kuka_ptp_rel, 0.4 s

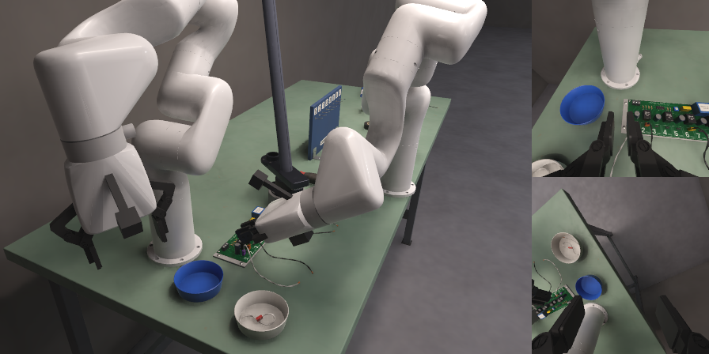R joints -52 -43 18 152 21 71 -50, 313 -445 227, 8 10 -99, 8 -99 -9, 89. L joints 36 28 24 117 65 52 -132, 207 -201 107, -63 -55 -55, -66 75 0, 16. Camera 838 -482 594, -79 40 -47, 45 89 0

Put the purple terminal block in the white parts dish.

L: PTP_REL {A1 0.99, A2 3.62, A3 1.02, A4 1.58, A5 0.22, A6 -2.31, A7 -5.21}
